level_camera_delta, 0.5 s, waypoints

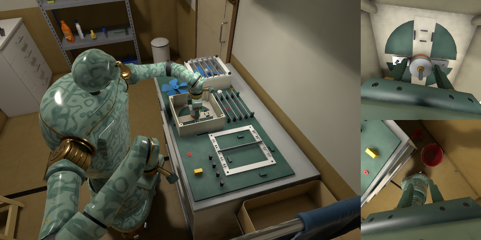R -115 666 316, 0 100 -1, -31 -1 -95, 38. L 51 789 792, 0 100 0, 12 0 -99, 66. Base. Camera 1659, -3 73 68, 100 4 0

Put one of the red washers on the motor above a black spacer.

R500500500500500500500 L500461496500500499495 B499500501
